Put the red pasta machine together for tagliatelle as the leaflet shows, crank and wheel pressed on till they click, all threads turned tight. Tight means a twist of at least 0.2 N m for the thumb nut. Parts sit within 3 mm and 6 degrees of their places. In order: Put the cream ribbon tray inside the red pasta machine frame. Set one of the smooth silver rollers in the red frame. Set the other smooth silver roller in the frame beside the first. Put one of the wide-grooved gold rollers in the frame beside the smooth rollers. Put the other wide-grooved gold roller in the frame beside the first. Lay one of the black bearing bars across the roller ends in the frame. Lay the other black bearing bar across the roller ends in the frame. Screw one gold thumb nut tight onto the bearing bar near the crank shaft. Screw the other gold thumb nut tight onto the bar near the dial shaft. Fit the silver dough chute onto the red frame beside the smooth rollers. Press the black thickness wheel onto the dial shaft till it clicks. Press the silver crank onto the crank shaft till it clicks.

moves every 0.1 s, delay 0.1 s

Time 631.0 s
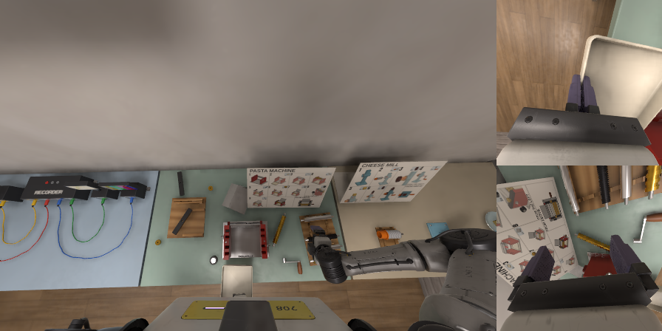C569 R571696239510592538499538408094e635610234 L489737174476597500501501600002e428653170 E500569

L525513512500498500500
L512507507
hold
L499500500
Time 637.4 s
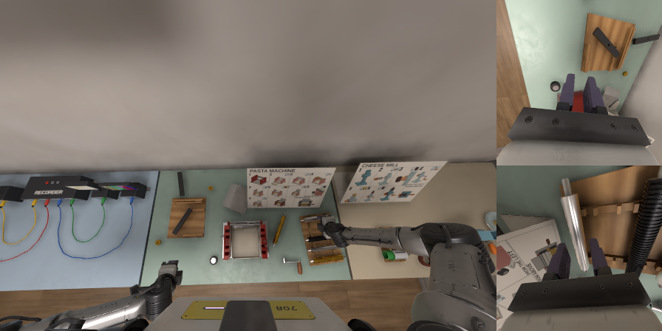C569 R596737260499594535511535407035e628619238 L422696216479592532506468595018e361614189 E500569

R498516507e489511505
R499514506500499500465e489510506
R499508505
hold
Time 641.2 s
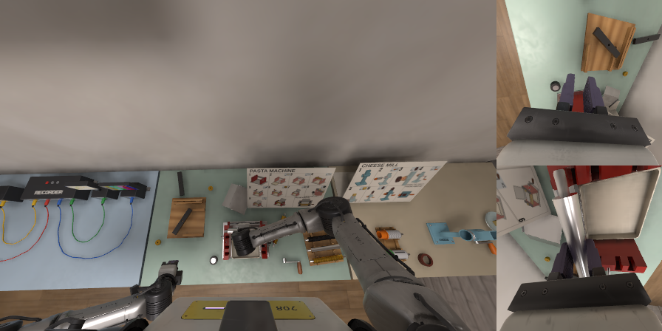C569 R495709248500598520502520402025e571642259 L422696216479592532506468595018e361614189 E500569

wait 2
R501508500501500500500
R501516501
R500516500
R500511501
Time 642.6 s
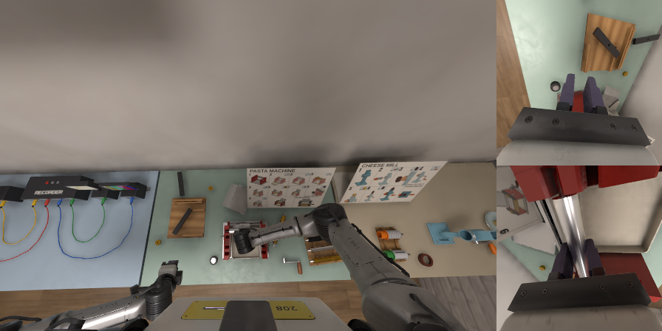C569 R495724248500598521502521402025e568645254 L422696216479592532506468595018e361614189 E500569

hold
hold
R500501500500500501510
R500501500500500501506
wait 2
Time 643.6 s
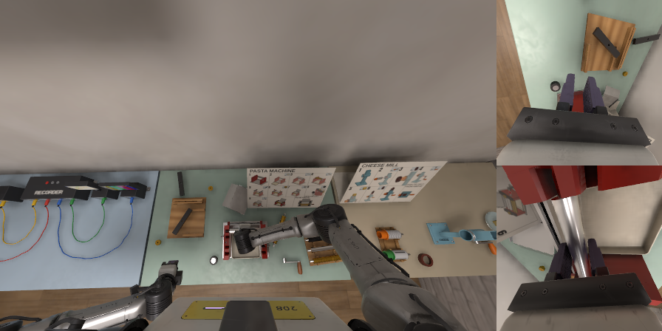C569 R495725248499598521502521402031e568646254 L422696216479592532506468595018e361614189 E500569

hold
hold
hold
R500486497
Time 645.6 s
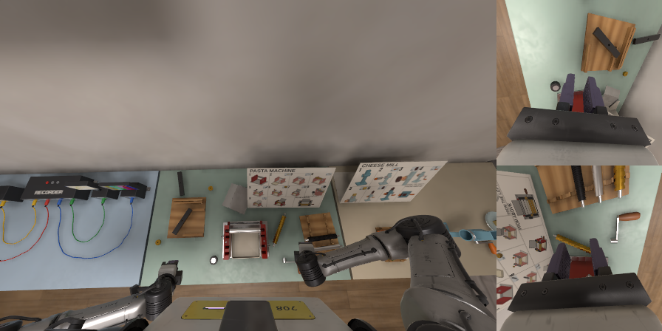C569 R567702228526594523507522403036e625622238 L422696216479592532506468595018e361614189 E500569

R552509487500500494500e529479469
R552511487500500494500e525480471
R552514487501500494500
R549519488501500495500
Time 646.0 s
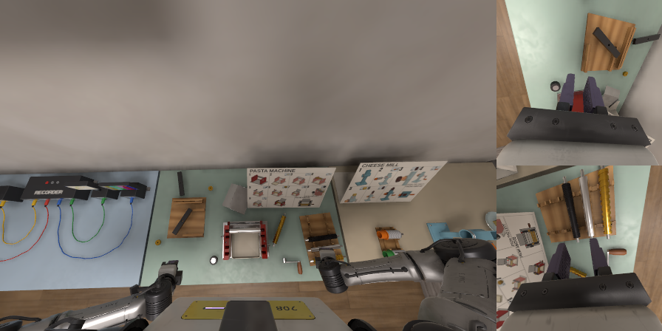C569 R593708221535591524509522403036e636613226 L422695216479592532506468595018e361614189 E500569

R545523488500500495500
R535524491500500495500
R523520494500500496500
R510512498
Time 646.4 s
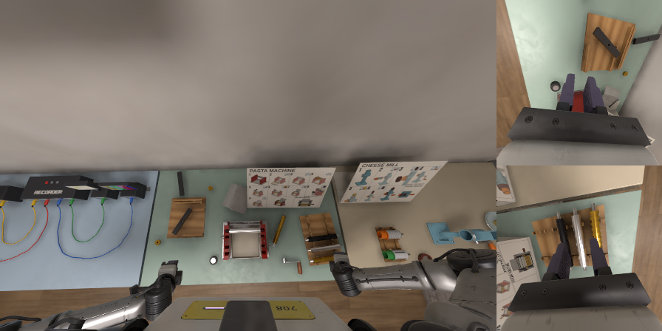C569 R605719217540588524512521403036e636615222 L421698214479592532505468595018e360616187 E500569

hold
R500500500
hold
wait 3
R495513505499498510500
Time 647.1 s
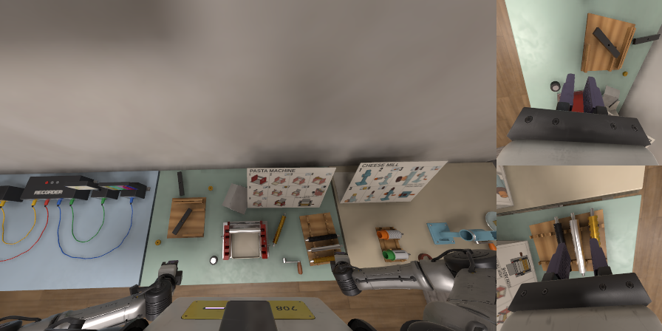C569 R606720217540588524512521403036e636615222 L422698214479592532505468595018e360616186 E500569

R490526510498496519500e499499506
R489531512497495522500
R488530512497495522500
R491526509497496517500
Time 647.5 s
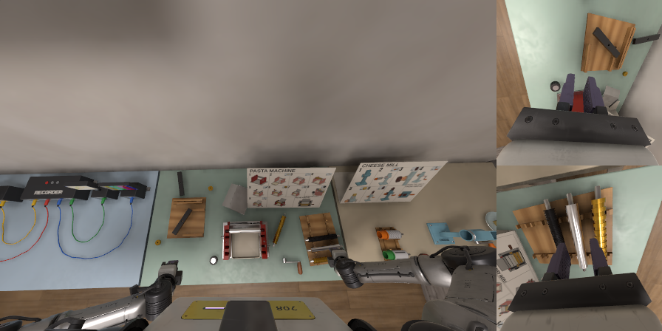C569 R602730222510597522511521403036e636614224 L422695216479592532506468595018e361614189 E500569

R494522506498498511500
R495519505499499507500
R497518504500499504500
R499516504
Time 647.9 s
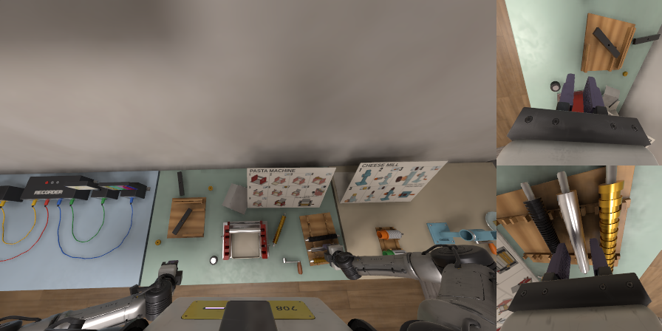C569 R600739225498598521511521403036e632619224 L422695216479592532506468595018e361614189 E500569

R499515504500500500465
R500509502
R500503501
hold
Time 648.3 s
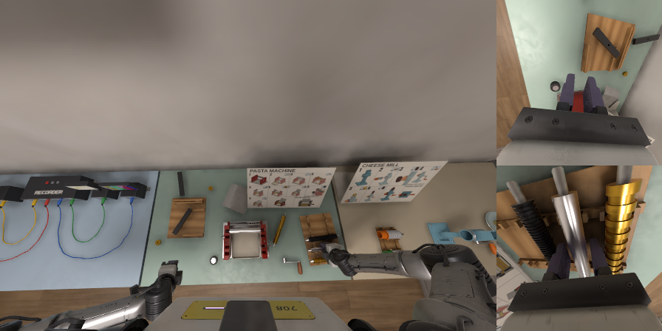C569 R599743226498598521511521403032e630622224 L422695216479592532506468595018e361614189 E500569

hold
hold
hold
hold
R500486500
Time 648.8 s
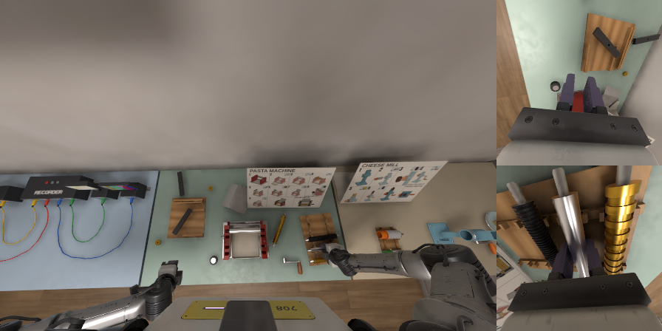C569 R599743226498598521511521403025e630622225 L422695216479592532506468595018e361614189 E500569

R499471500e514478503
R493462502502500500500e516474502
R484459504505501501500e515477498
R475458504507501501500
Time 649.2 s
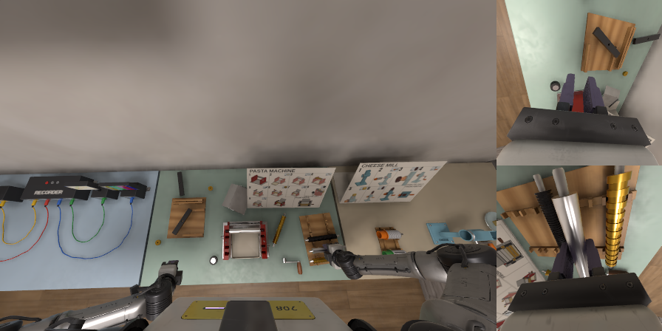C569 R596728226498597524510524403025e636612225 L422696216479592532506468595018e361614189 E500569

R469459505507501500500
R462463507507502500500
R458468508508502501500
R455472508508501501500e491513507
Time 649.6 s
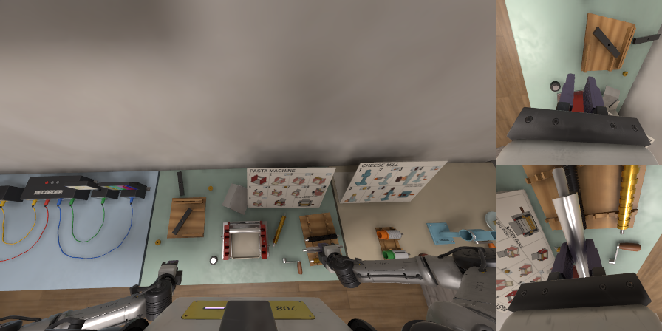C569 R578710230498593536508536407025e638610224 L422695216479592532506468595018e361614189 E500569

R453475508507501501500e485520511
R451479509507501501500e480526511
R450483508507501501500e475530511
R449486508508501501500e469534511
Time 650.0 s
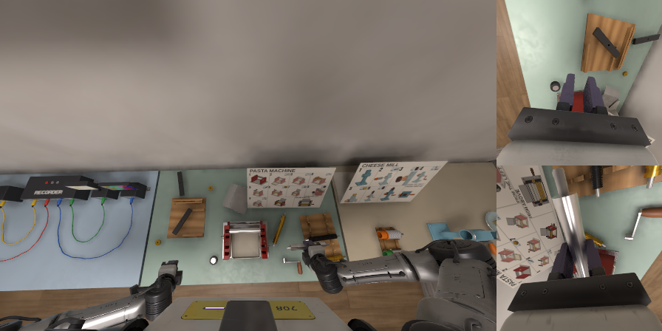C569 R558704232498590545507545411025e629623229 L422698214479592532505468595018e361616186 E500569

R448488509508501500500e464536510
R448492509507501500500e460536509
R448495508507501501500e457534508
R447500508507501501500e454533507
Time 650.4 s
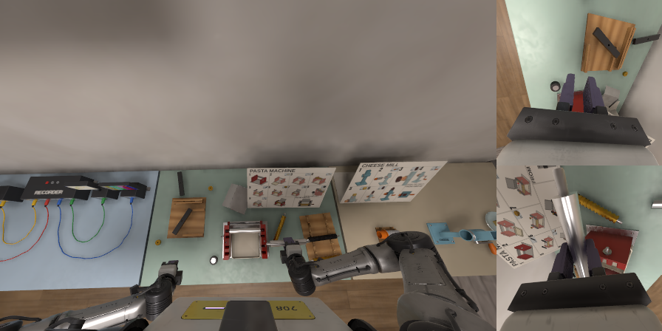C569 R536698237498584555504555416025e612637233 L422695216479592532506468595018e361614189 E500569

R448504508507501501500e451530504
R449511508508501501500e451527502
R453516508507501501500e452523499
R463520506506501501500e461517497
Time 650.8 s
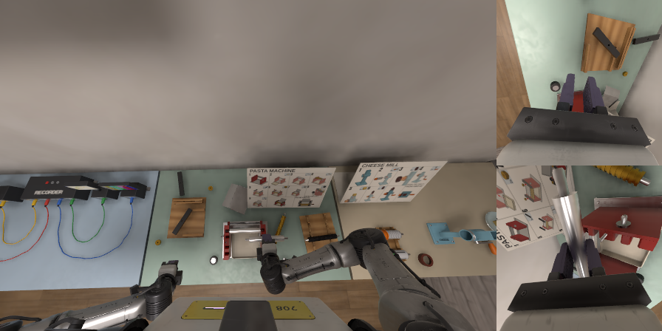C569 R512704242499577564502564423025e591649234 L422695216479592532506468595018e361614189 E500569

R475520504505501501500e471511497
R488512501e485506498
R496503500
hold
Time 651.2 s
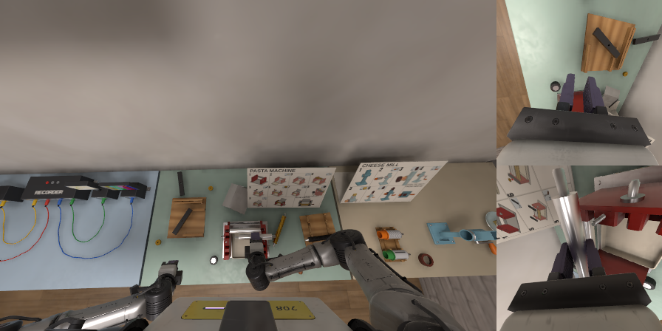C569 R507709242499574567501567426025e583652234 L422695216479592532506468595018e361614189 E500569

hold
hold
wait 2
R490501500
R480503500
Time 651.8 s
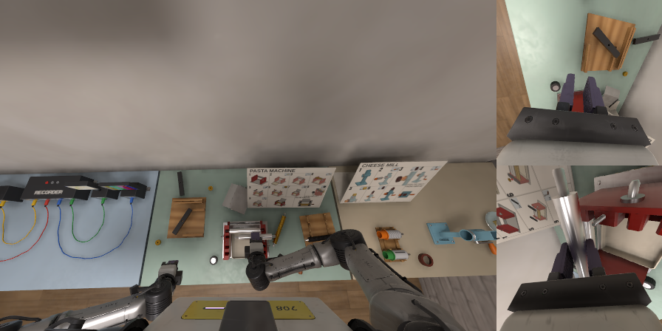C569 R506709242499574567501567426025e581652233 L422695216479592532506468595018e361614189 E500569

R474503500
R477503500500499499500
R484506499
R492509499
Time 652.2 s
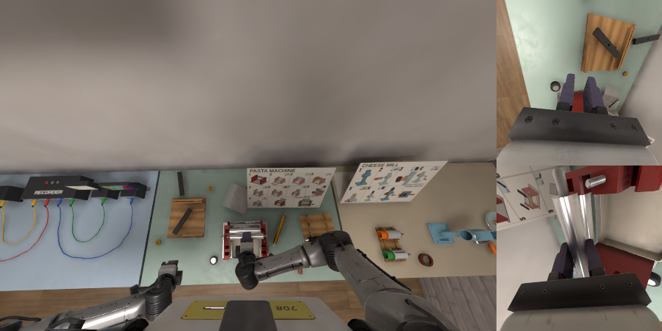C569 R496711242499574567502567426025e572655232 L422695216479592532506468595018e361614189 E500569

R498511500
R500511501
R500510500
R499510499e496500501
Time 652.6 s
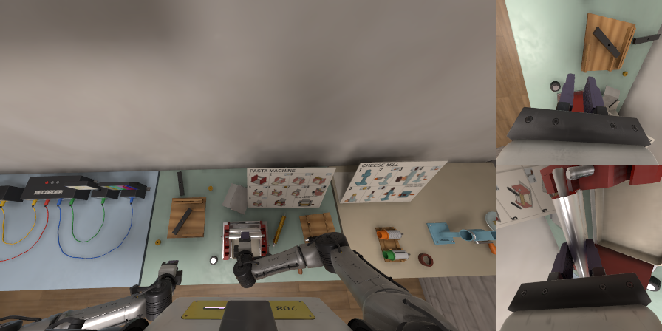C569 R495716243499574567502567426025e571655231 L422695216479592532506468595018e361614189 E500569

R500511499
R500512500
R500514500
R500514500
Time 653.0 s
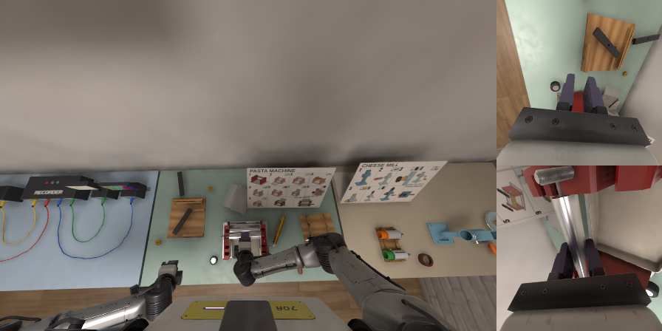C569 R495723242499574567502567426025e569656231 L422695216479592532506468595018e361614189 E500569

R500508499
R500502499
hold
hold
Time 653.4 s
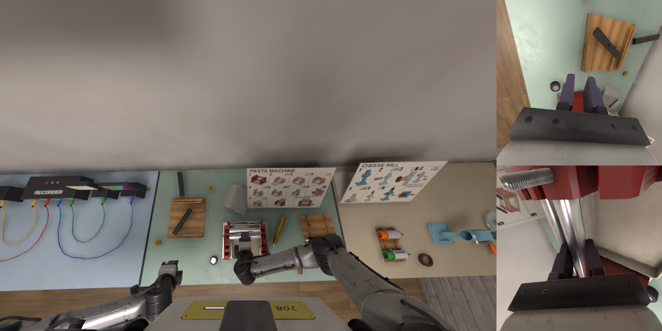C569 R495724242499574567502567426025e568656230 L422695216479592532506468595018e361614189 E500569

hold
R501501500499500500510
R501501500499500500506
R501501500500500500500
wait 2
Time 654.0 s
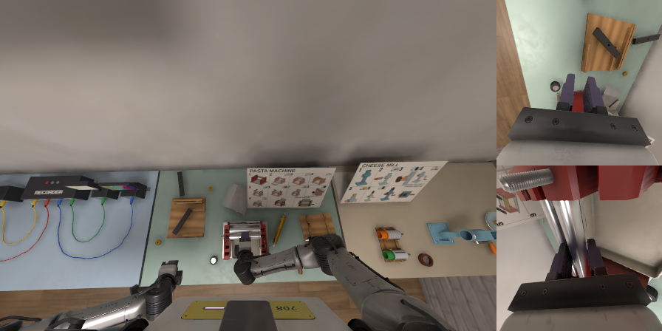C569 R495724242499575567502567426032e568656230 L422695216479592532506468595018e361614189 E500569

hold
hold
hold
R500490491
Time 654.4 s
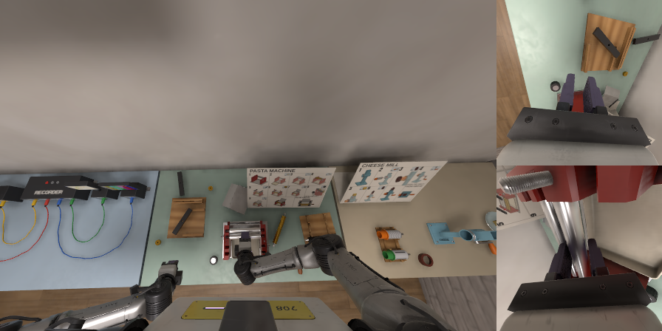C569 R495724242499574567502567426031e568656230 L422695216479592532506468595018e361614189 E500569

R501480482500500500505
R509474480499500499500
R519473484497501497500e519496501
R532475487496502495500e528494503
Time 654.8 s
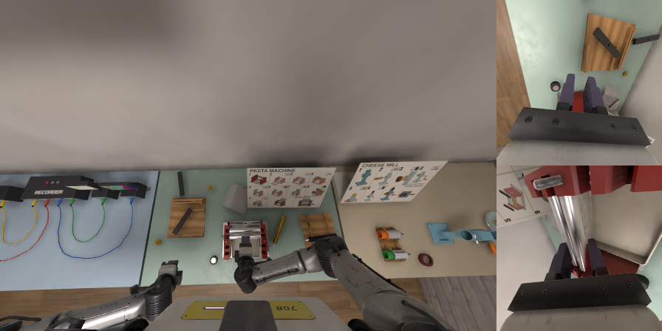C569 R499714235500576565503565424031e574655228 L422695216479592532506468595018e361614189 E500569

R543478488495502494500e537491500
R551483487494502494500e542488498
R553486487495502494500e543485497
R553490487495502494500e543484496
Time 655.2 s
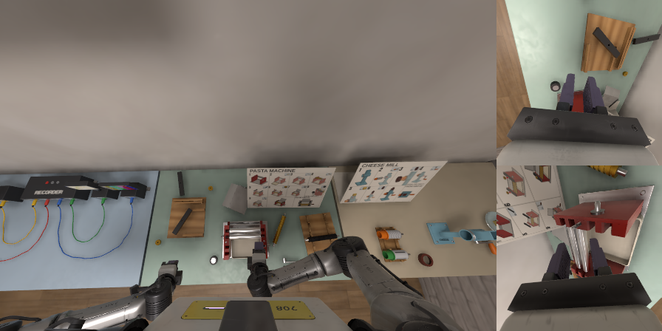C569 R517706229508580559505559419036e591651228 L422695216479592532506468595018e361614189 E500569

R554493486494502494500e542482495
R554496486494501494500
R553497487494501494500
R553499486494502494500
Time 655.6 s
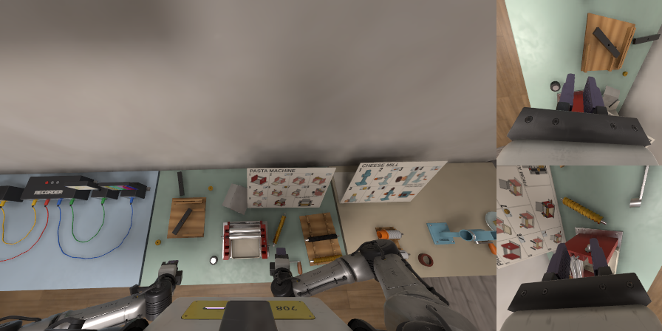C569 R541703223516584552509551414036e610641225 L422695216479592532506468595018e361614189 E500569

R553500486494502494500e536473493
R553502486494502494500e533472495
R553503487494502494500e532471493
R553505485493502494500e529471492
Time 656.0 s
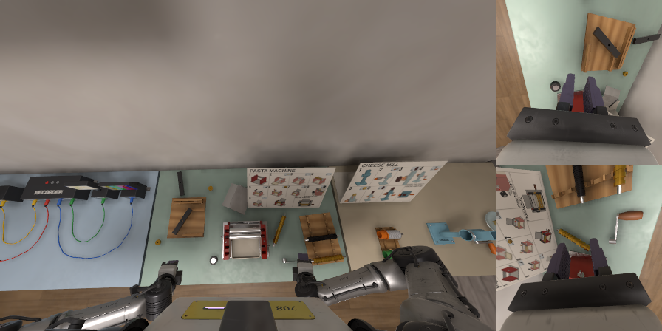C569 R564704217525587543510542410036e625629221 L422695216479592532506468595018e361614189 E500569

R553507486493502495500e526471492
R552510487494501495500e523472492
R552513486494501495500e518476493
R550517486493502495500
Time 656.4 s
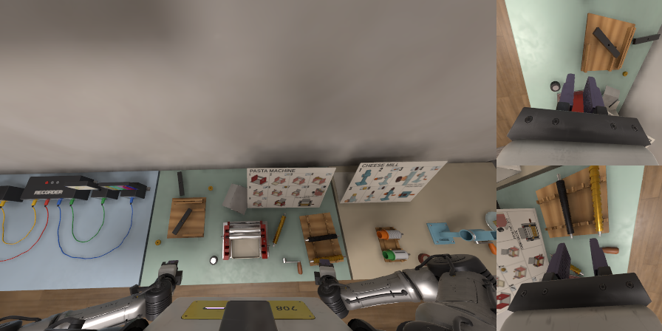C569 R587707210533588534511532406036e635617218 L422695216479592532506468595018e361614189 E500569

R547519488493502495500
R537520490494501496500
R525518493496501497500
R512511497498501498500
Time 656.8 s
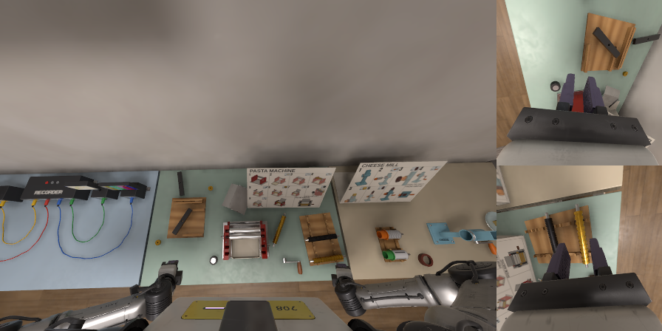C569 R606716205539589525511522403036e637614216 L422695216479592532506468595018e361614189 E500569

hold
R500500500
hold
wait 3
R495513505499498509500
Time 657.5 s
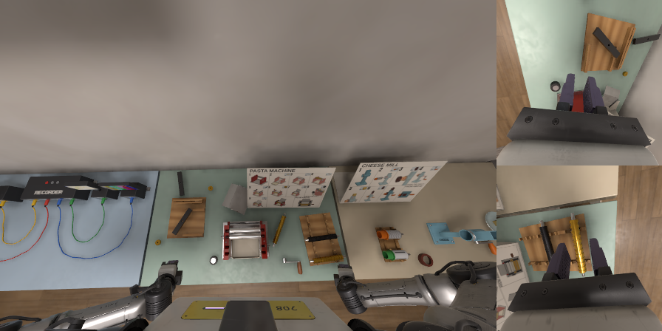C569 R608717205540588523510521403036e637614216 L422695216479592532506468595018e361614189 E500569

R490526510498495519500
R488531513497494522500e497502508
R488531512497495521500e495505508
R490527510498496517500e494508504
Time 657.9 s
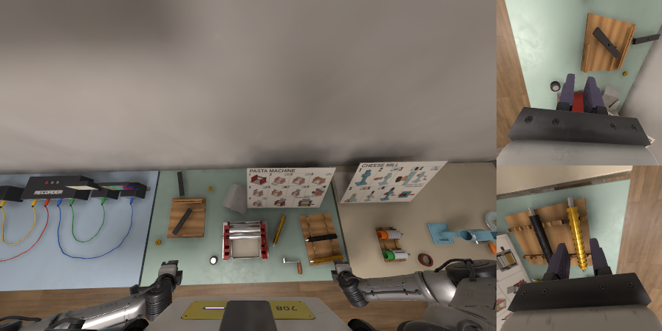C569 R604728209515596522511521403036e636615218 L422695216479592532506468595018e361614189 E500569

R494523506498497512500
R497520505499499507500
R497518505499500504500
R498517504
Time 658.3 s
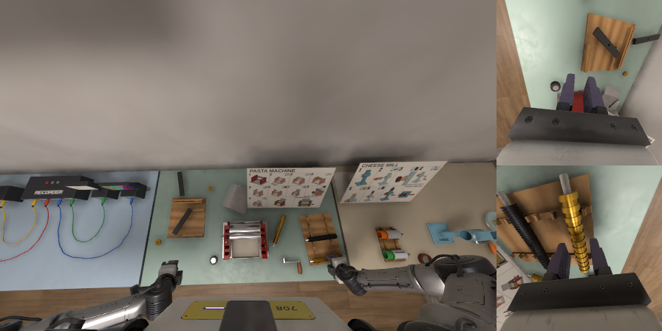C569 R601739212498598521511521403036e633620219 L422696216479592532506468595018e361614189 E500569

R500515503500500500465
R500509502
hold
hold
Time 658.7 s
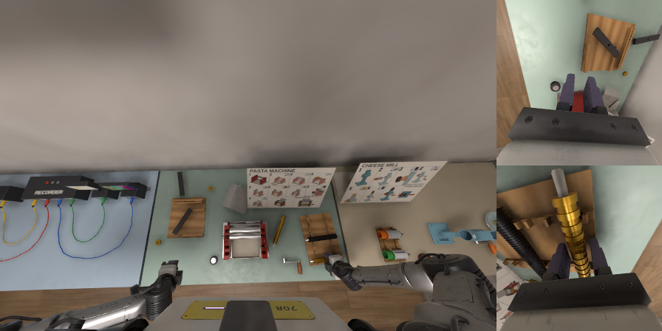C569 R601744213498598521511521403035e630624219 L422696216479592532506468595018e361614189 E500569

hold
hold
hold
hold
R500487500
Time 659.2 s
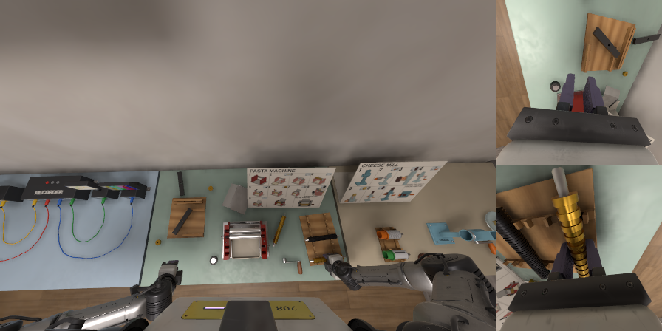C569 R601744214498598521511521403025e630624219 L422696216479592532506468595018e361614189 E500569

R498473500
R492466502e515477505
R482464503e512480507
R470465506500501501500
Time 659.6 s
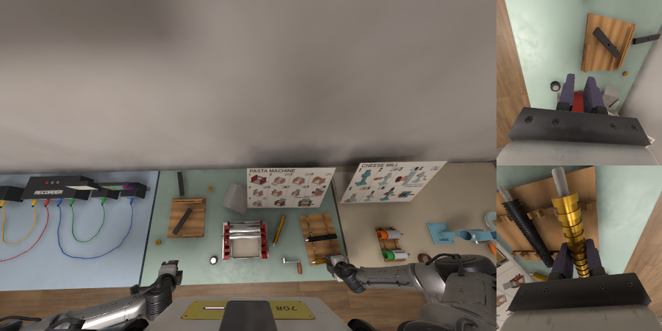C569 R598732214498598521511521403025e636615220 L422696216479592532506468595018e361614189 E500569

R464467506
R459472507500501500500
R457476507500502500500
R454479508e487514514
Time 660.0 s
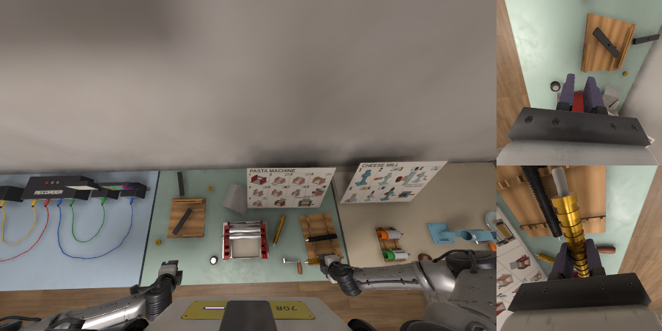C569 R582719217498598520509520403025e636614223 L422695216479592532506468595018e361614189 E500569

R453482509501501500500
R452484509501501500500
R452486508500501500500
R452488509500502500500e472526517
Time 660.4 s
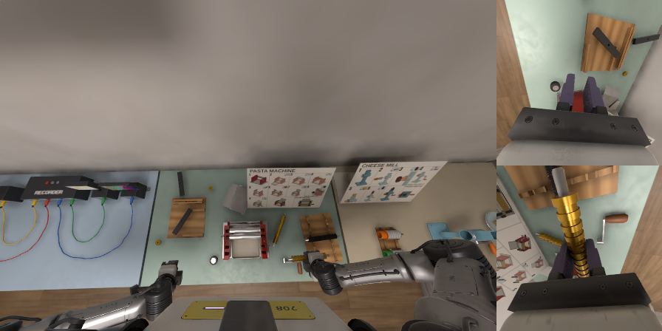C569 R561711221499598521507521402025e627624230 L422696216479592532506468595018e361614189 E500569

R451490509e468527518
R450491509500501501500e464527516
R450493508e462526514
R451495509500501500500e459526512
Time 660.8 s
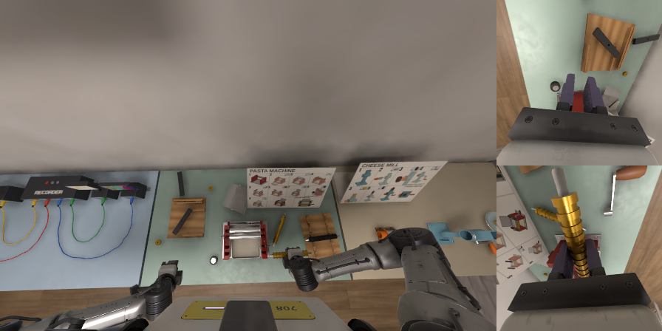C569 R540707225499598521505521402025e612635237 L422695216479592532506468595018e361614189 E500569

R450498509500502500500e457524511
R450501508e455522509
R452504508500501500500e456519507
R460507507500501500500e462515504
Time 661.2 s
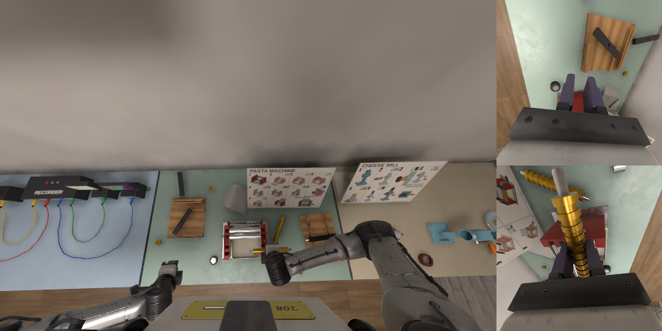C569 R518707229499598521503521402025e592645241 L422695216479592532506468595018e361614189 E500569

R471508505e472510502
R485506503
hold
R500499500
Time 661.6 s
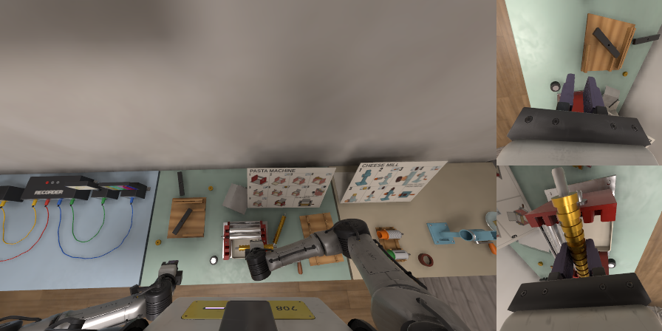C569 R507710231500598521503521402025e585648242 L422695216479592532506468595018e361614189 E500569

hold
hold
R500500500500501500500
hold
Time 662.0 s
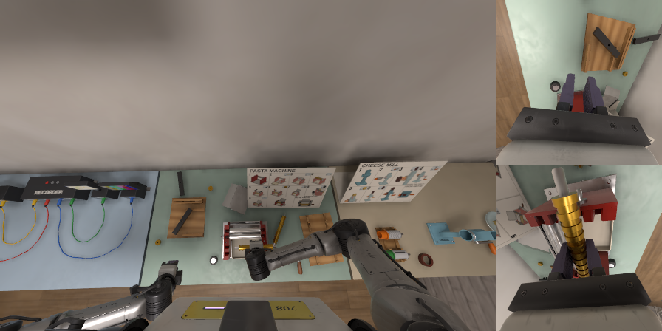C569 R507710231500598521502521402025e585648242 L422695216479592532506468595018e361614189 E500569

R500499500
hold
hold
R490501500
R480502500
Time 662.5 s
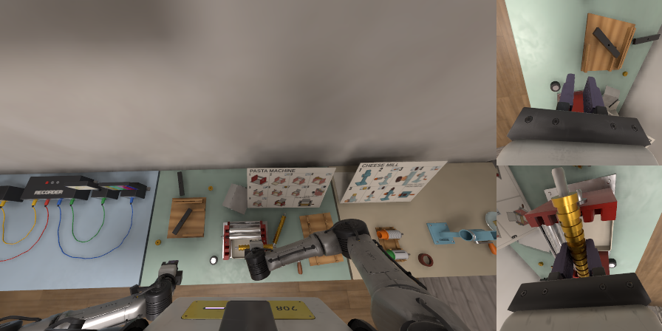C569 R504710231500598521502521402025e583648242 L422696216479592532506468595018e361614189 E500569

R474503499
R477503500
R484506500
R492509500
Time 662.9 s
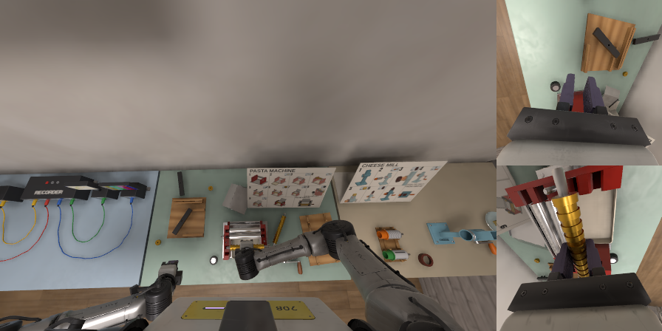C569 R496712231500598521502521402025e574651241 L422695216479592532506468595018e361614189 E500569

R498511499
R499511500
R500510500
R500510500
